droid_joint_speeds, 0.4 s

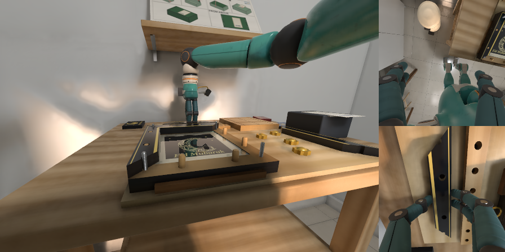R joints 106 54 -63 67 86 -95 -134, 644 -222 828, 0 1 -100, -98 18 0, 33, tips 0 -26 146, 12 24 147, -12 25 147. L joints 149 83 -76 120 -50 103 -15, 359 192 1070, 0 0 -100, 0 -100 0, 126, tips 0 75 145, 12 -74 147, -12 -74 147. Torso joints 353. Base. Camera 178 -35 926, 91 -36 -22, -37 -93 0

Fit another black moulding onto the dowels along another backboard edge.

[0.04, 0.01, 0.02, 0.01, 0.02, -0.05, 0.01, 0.89, 0.000, 0.075, -0.044, 0.000, -0.060, -0.027, 0.000, -0.060, -0.025, 0.00, 0.00, 0.00, 0.00, 0.00, 0.00, 0.00, 0.00, 0.000, 0.000, 0.000, 0.000, 0.000, 0.000, 0.000, 0.000, 0.000, 0.000, 0.000, 0.000, 0.000]
